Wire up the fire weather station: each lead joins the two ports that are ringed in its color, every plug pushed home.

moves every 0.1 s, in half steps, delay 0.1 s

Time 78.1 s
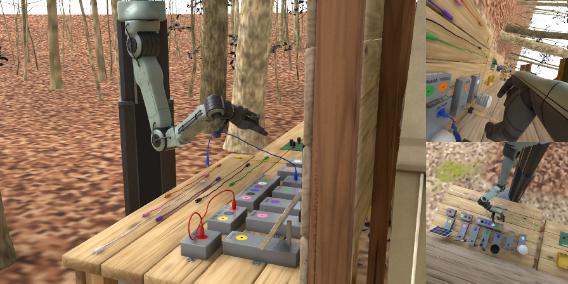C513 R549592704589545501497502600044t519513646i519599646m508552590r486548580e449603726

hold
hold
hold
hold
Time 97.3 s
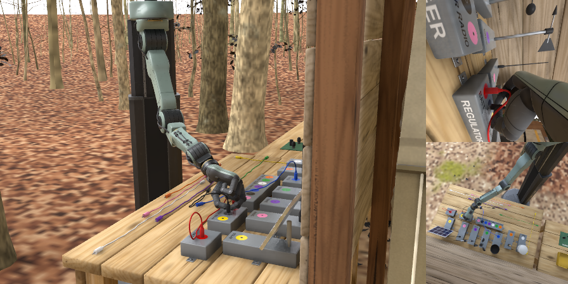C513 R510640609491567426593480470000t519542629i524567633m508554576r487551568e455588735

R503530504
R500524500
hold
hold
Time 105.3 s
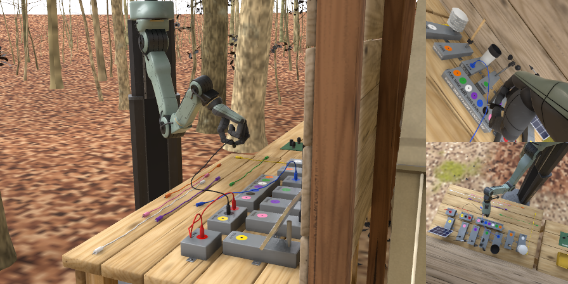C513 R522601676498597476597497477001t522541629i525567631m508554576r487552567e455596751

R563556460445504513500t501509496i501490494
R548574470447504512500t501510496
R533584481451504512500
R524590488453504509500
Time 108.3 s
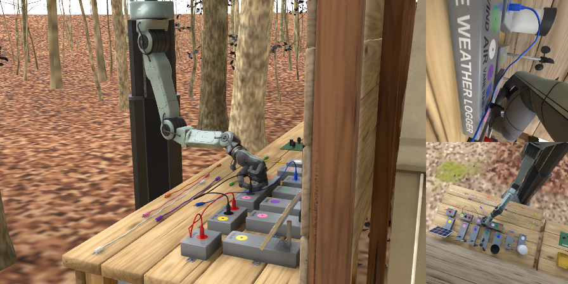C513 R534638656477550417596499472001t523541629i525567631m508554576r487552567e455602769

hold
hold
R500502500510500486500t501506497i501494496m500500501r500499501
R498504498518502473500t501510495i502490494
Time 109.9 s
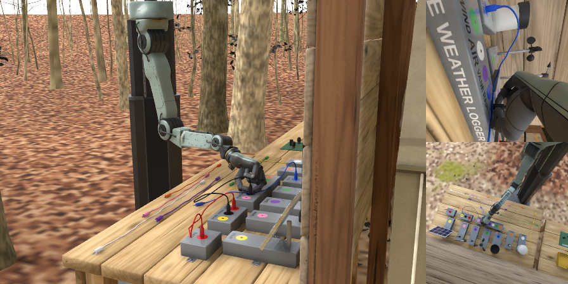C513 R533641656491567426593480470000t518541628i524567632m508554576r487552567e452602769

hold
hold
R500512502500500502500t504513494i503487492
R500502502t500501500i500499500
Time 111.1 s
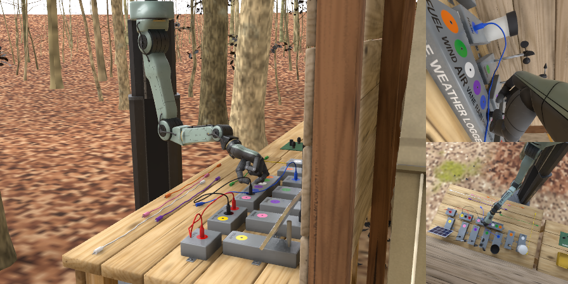C513 R536635666494577436593480468010t519535628i524575631m508553579r487551570e451603770

R511428547t502489500i499510500m500500507r500499507
R503410520t499490506i498510501m500499506r500500505
R492398503502502502500t498489512i498510507r500500503
R480400499502508502500t497490515i497508510m500499502
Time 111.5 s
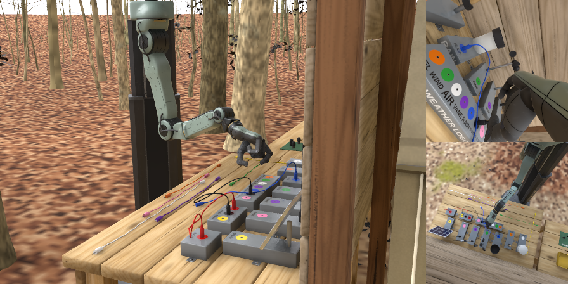C513 R538618674495579440592480466030t521521632i522589632m508553588r487549579e452603772

R453414495501516504500t499491513i498506512
R428436493501522504500t500497507m500500501
R408468496501524504500t501500502i500503505
R399496500501524506500t499501498
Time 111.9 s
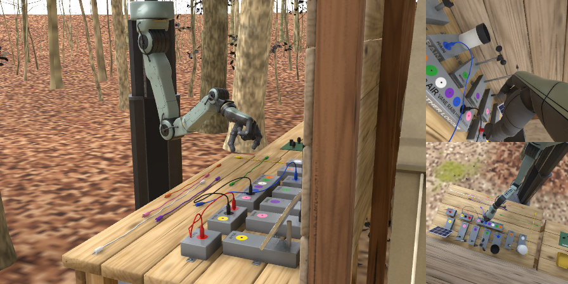C513 R526601674486580442588482455044t519512648i519597645m508552589r487548579e454602770

R395516500501526506500
R397526504501526504500
R400534507499526504500
R400538507499526504500
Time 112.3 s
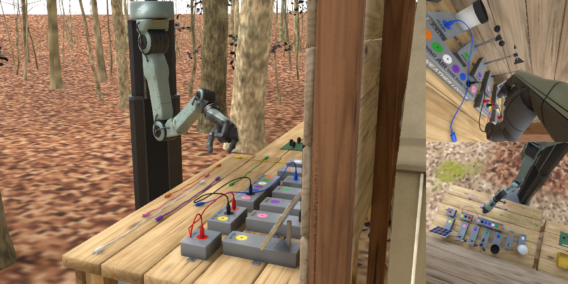C513 R503605675474580446579485440044t518512645i520599647m508552590r487548579e445605777

R402540509501524504500
R403542511501522504500
R403544513501516504500
R409544514500510502500
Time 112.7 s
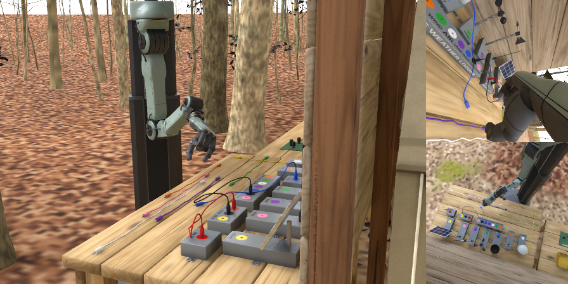C513 R481614678464580451568486428044t518512645i520599647m508552590r487548579e435606788

R423538514
R443528511
R469514507
hold
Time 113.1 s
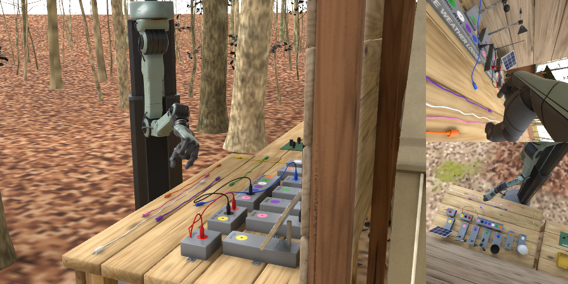C513 R467621681463580453566487426044t518512645i520599647m508552590r487548579e428605801

hold
R500500498500500502500
hold
R500500500
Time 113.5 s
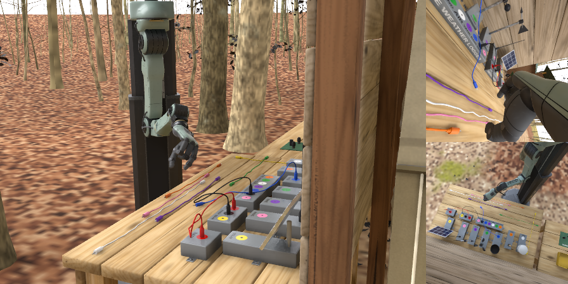C513 R466621681462579452566487426044t518512645i520599647m508552590r487548579e428605801

B500500501
B500500503
B500500508
B500500514
B500500520
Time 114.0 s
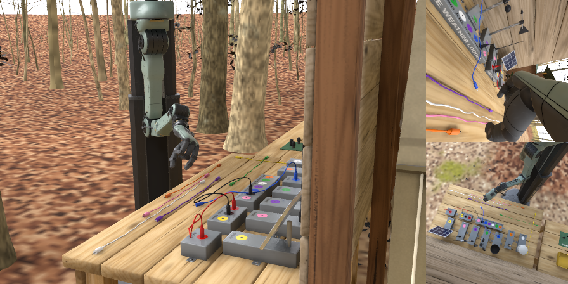C513 R467621682462579452567487427044t518512645i520599647m508552590r487548579e428605801

B500500525
B500500530
B500500535
R502500502 B500500540
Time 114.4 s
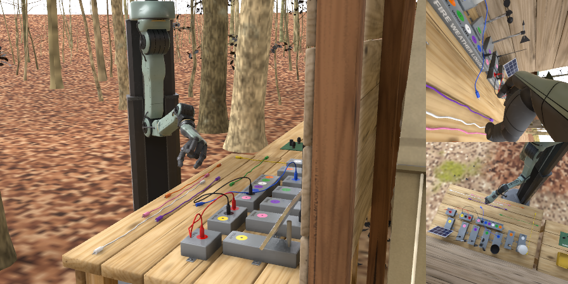C513 R475621684465579450571487431044t518512645i520599647m508552590r487548579e429605801

B500500545
B500500549
B500500552
B500500555
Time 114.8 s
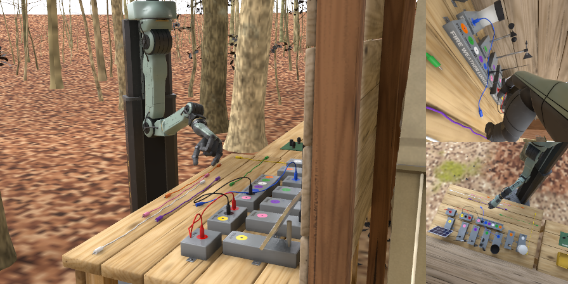C513 R493621692473579445580487442044t518512645i520599647m508552590r487548579e430605801

B500500559
B500500562
B500500564
B500500566
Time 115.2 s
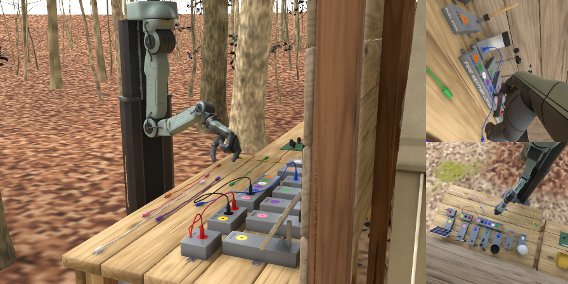C513 R513621706483579441589487457044t518512645i520599647m508552590r487548579e431605801

B500500568
B500500568
B500500569
B500500569
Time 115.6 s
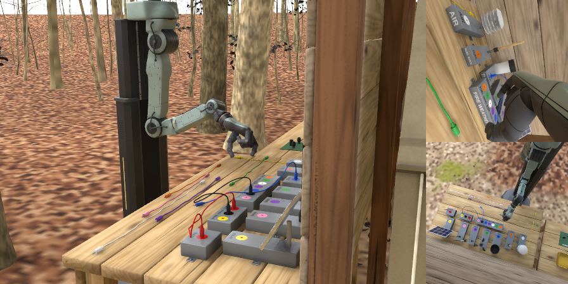C513 R533621725496579439596487477044t518512645i520599647m508552590r487548579e433605801

B500500569
B500500568
B500500567
B500500564
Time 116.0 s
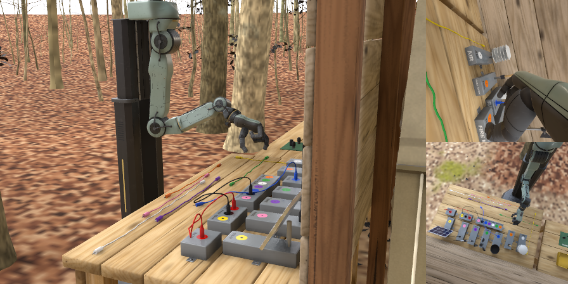C513 R548621748509579440599487498044t518512645i520599647m508552590r487548579e435605802

B500500562
B500500560
B500500557
B500500553
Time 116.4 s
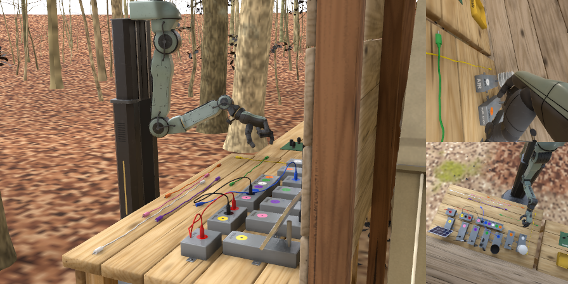C513 R558621772520579442598487517044t518512645i520599647m508552590r487548579e436605803

B500500549
B500500545
B500500541
B500500536
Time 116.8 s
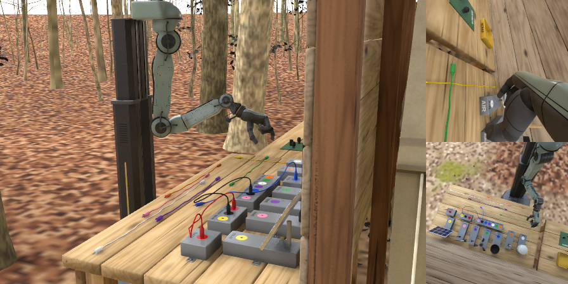C513 R562621792529579446594487532044t518512645i520599647m508552590r487548579e437605804

B500500531
B500500526
R500500498 B500500521
B500500515
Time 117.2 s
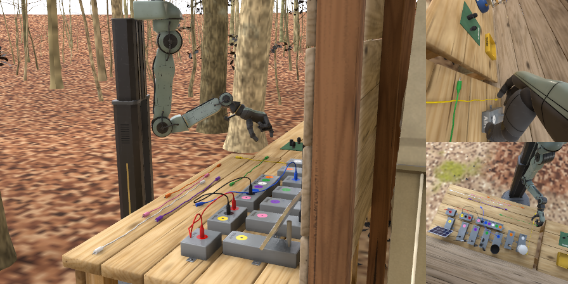C513 R563621805534579449590487541044t518512645i520599647m508552590r487548579e437605804

R500500498 B500500509
hold
hold
hold
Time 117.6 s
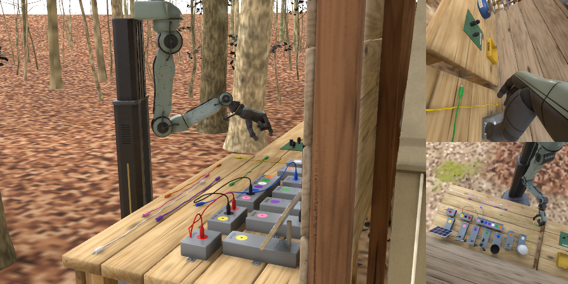C513 R563621809536579451589487544044t518512645i520599647m508552590r487548579e437605805

R494480487t501503496i500497495
R486460472t503508488i501494489
R477446453500508500500t503511484i502492485
R470440436498516502500t502511488i502492489
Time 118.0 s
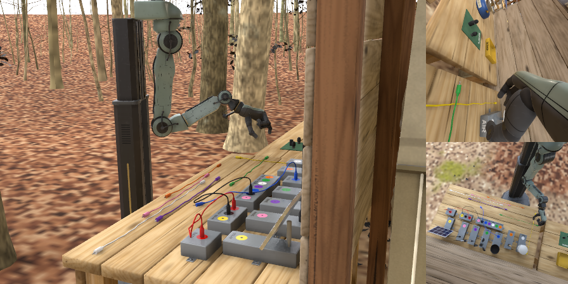C513 R562617806536579451589487544038t520517640i520595641m508552590r487548579e437605805

R466442426497528505500t501510495i502491495
R468446422497538505500t501509499i501491499
R465450420497544505500i501495500
R465454418495544505500i500496500
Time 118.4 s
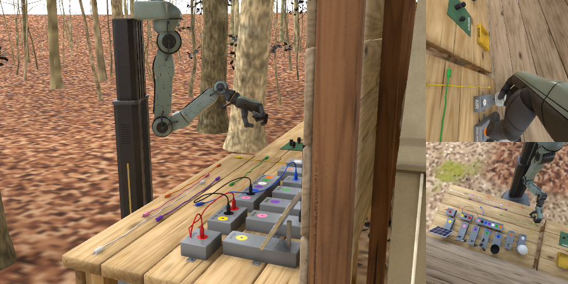C513 R554605791524579444596489526018t522530629i523583630m508552590r487548579e439605807

R462460415495544505500t500499500
R462464413495544505500t499500500i500498500
R462468411495544507500t500498500
R462474409495544507500t500502499i500496499m500500498r500500498
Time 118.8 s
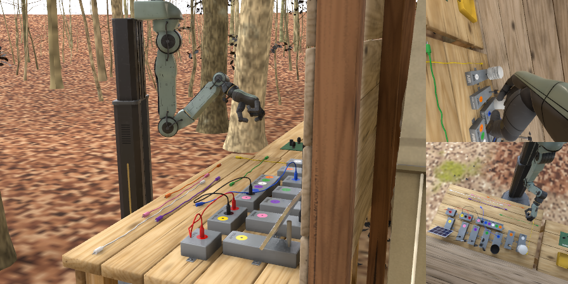C513 R544596772503578438600493495014t522532629i523579630m508552590r487548579e447606807

R463480407495544505500t501500500i500500501m500500501r500500501
R461484405495544505500t500502499i500498499m500500499r499500500
R459490405495544505500t500501500i500501500m500500501r500500501
R461494405495544505500
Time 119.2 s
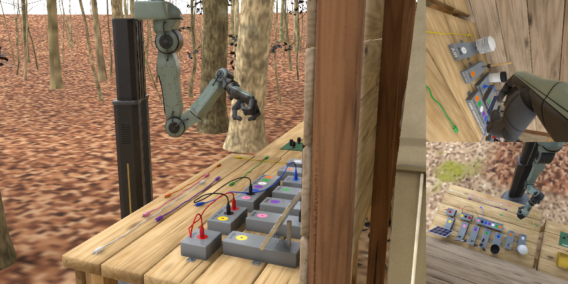C513 R534591752479577439593496463013t523533628i523578630m508552589r486548579e456606806

R461500403495544507500
R461506403495542507500
R461510403495542505500
R459514403495542505500
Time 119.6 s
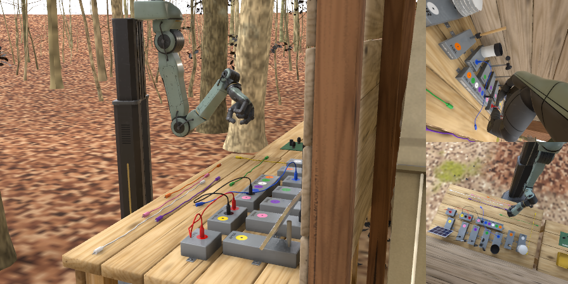C513 R524591731458574448576499436012t522534628i523578630m508552590r487548579e465605801

R459520403495540505500
R459526405495534505500
R459532407496520503500
R458536409496508501500
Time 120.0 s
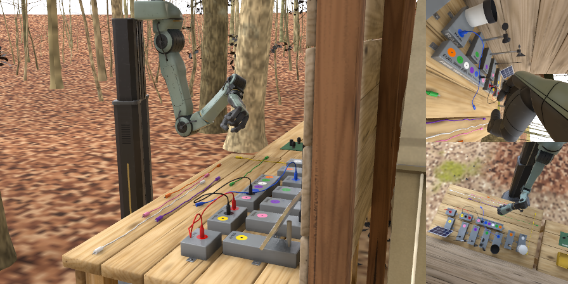C513 R513595711441571461554499416012t522534628i523578630m508552590r487548579e470603794

R458540413
R459544415
R461550417
R463554419
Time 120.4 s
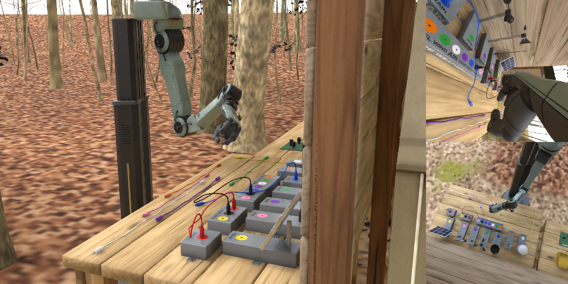C513 R503604692439571463551499414012t522534628i523578630m508552590r487548579e467603790

R463560421
R464564425
R467570428
R469574434
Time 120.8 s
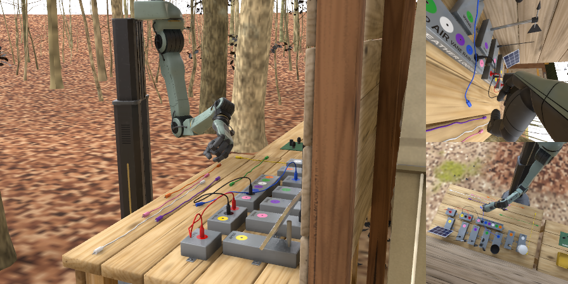C513 R495617675439571463551499414012t522534628i523578630m508552590r487548579e465603787

R470580440
R476582449
R484572464
R491558481
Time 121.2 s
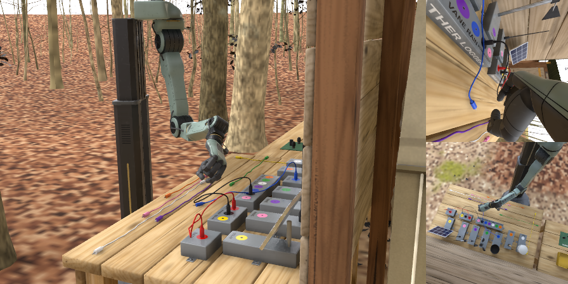C513 R488634662439571463551499414012t522534628i523578630m508552590r487548579e464602782

R499532492
R500510498
hold
hold
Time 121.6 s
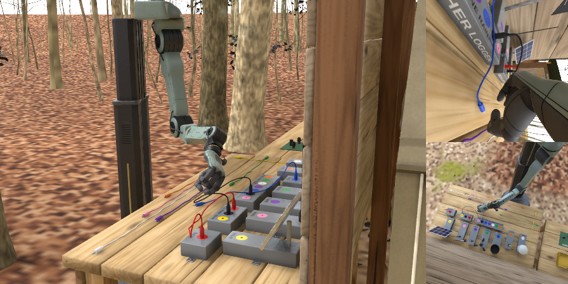C513 R487641659440570463551498414012t522534628i523578630m508552590r487548579e464602781

R500512500
R500526500502502500500
R500538500502504500500
R500544498
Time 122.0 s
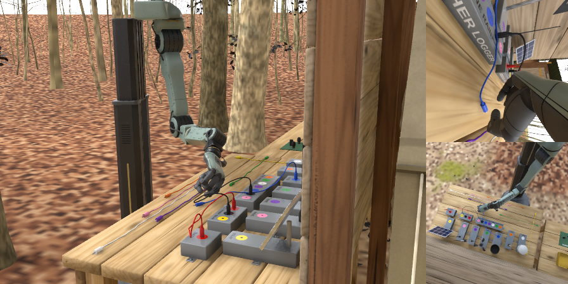C513 R486644659440571463551499414012t522534628i523578630m508552590r487548579e464602781

R495540497
R493528497
R495516497
R498510498t500501500i500499500
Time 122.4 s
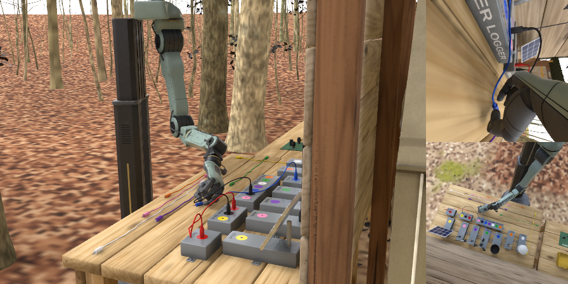C513 R486653659439571464550499413012t522534628i523578630m508552590r487548579e464601780

R500506500t500505500i500495500
R498508500
R498508500500502500500
Ri500495500
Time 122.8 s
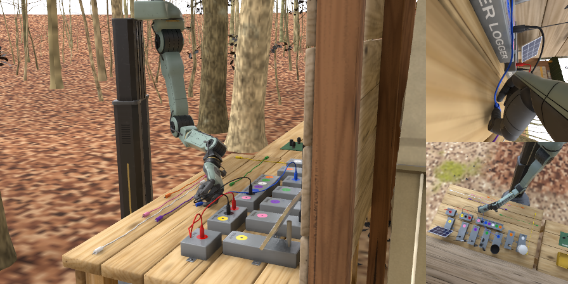C513 R486654658440571464550498413007t522538628i524576630m508552590r487548579e464601780

hold
Rt500501500i500495500
Rt500502500i500495500
Rt500503500
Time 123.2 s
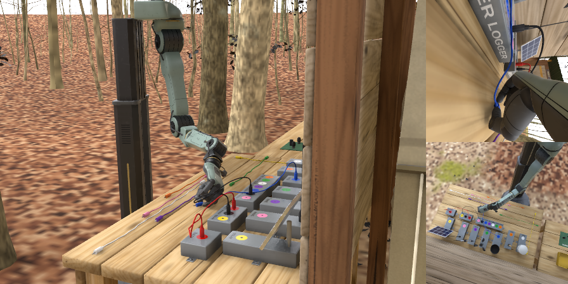C513 R486654658439571464549497413004t522540628i524572630m508552590r487548579e464601780

Rt500503500i500495500
R497508505t500499500
R497502505t500501499i500498499
R497494505t501505497i501495497m500500497r500500497
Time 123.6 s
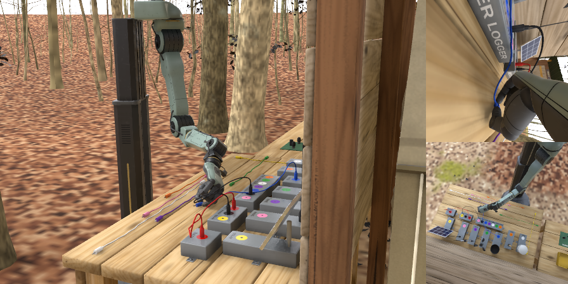C513 R486653658439571464549498413002t522540629i524570631m508552590r487548579e464601780

R498480502t502509496i502493496m500499496r500500496
R500468500t501506498i501495498m500500496
R500476500t500503499i500498499m500500496r500500497
Rm500500496r500500497
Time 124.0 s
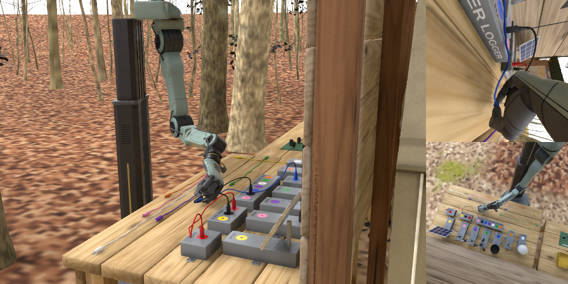C513 R485649658439571464549498413000t522542628i525569630m508552585r487548576e464602780

Ri500497498m500500496r500500497
Rt501504499i501496498m500500496r500501497
R500496500
R500476502m500500497r500501497
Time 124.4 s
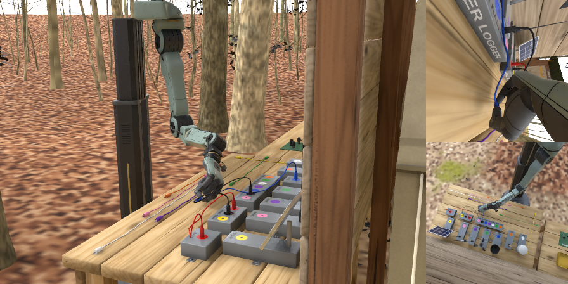C513 R485649658439571464549498413000t522542628i524570630m508552580r487549572e464601780

R500452502500498500500
R502430500500492500500m500501498r500501498
R500414500500484500500
R500406502500470500500i501495498m500502499r500502499
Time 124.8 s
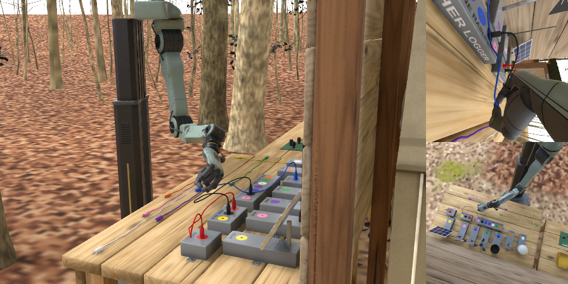C513 R486636658441571461553498415000t522542628i525570630m508553577r487550569e463602781

R501412504500460500500t501505498i501494498m500501499
R501446504500456500500t501506497i501493497
R504488501500454500500t500506498i500495498r500500499
R504538501500456500500t500506498i500495498
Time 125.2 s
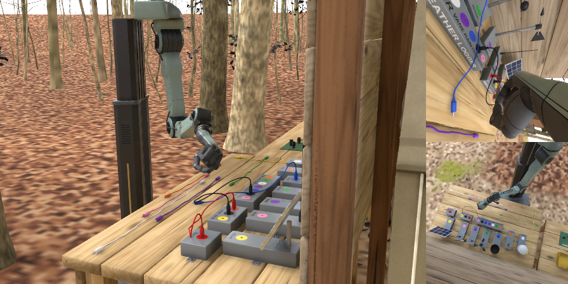C513 R487621658455571445576498435000t523547626i526564628m508554576r487552568e459603784

R502556500500466500500t499499503i499500503m500498514r500496512
R498536500500484500500t500501502i500499502
Rt500503501i500499501
Rt500503498i500497498m500501502r500501502
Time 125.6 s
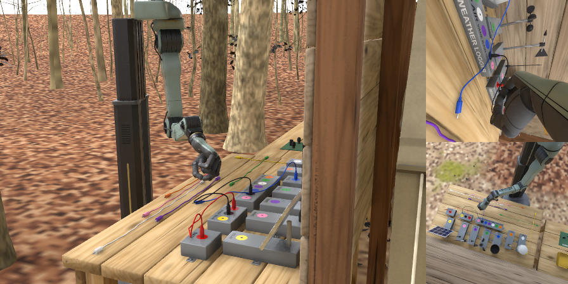C513 R488629658467570437588498452000t522547629i525564631m508552589r487548579e456604787

R500492500500504500500t500503498m500501499r500501499
R502472502500518500500t500497499i500502499r500500499
R503456506500534500500t500490502i499511500m499500500r500500501
R499458518500546500500t500486502i498514501m500500501
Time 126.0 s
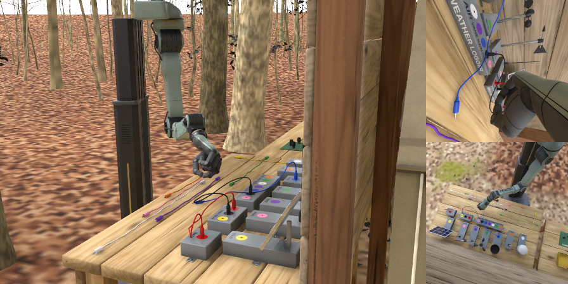C513 R488625659461571441583498444000t522546628i525565630m508553588r487549579e457604786

R494476527500550500500m500500501r500500501
R497518521500552500500t500495499i499505500
R499556508500550502500
R502574500500546502500
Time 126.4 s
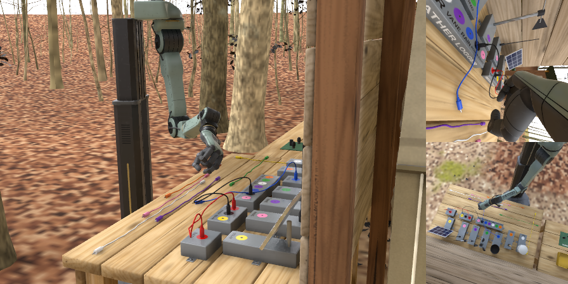C513 R486625664443571459556498417012t522534629i523578631m508553589r487549580e461603785

R504574499500538500500
R502566502500520500500
R500550502
R498526502
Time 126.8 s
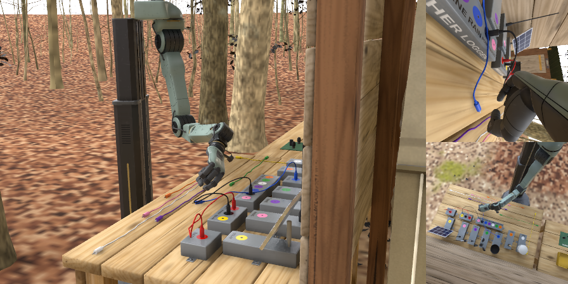C513 R486638664435571473536498407012t522534629i523578630m508553589r487549580e466601781

hold
hold
hold
hold
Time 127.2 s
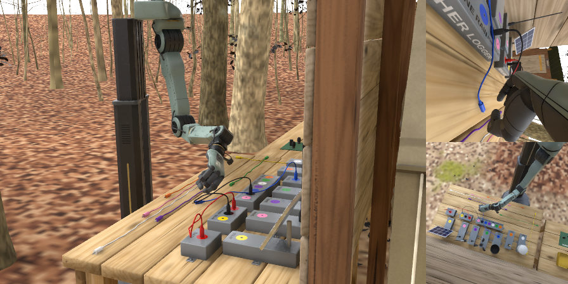C513 R486642664435571473537498407012t522534629i523578630m508553589r487549580e466601781

hold
R500498498
hold
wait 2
R500512500500504500500
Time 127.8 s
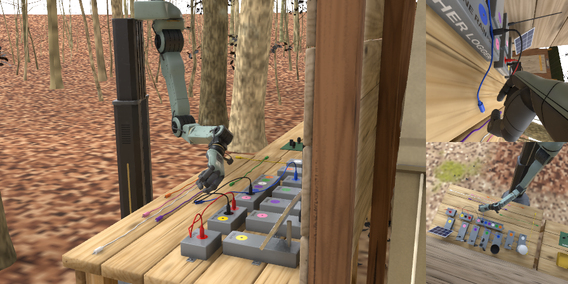C513 R486642664435571473537498407012t522534629i523578630m508553589r487549580e466601781

R498524498500508500500
R497538496500510500500
R497546494500512500500
R495540497500508500500
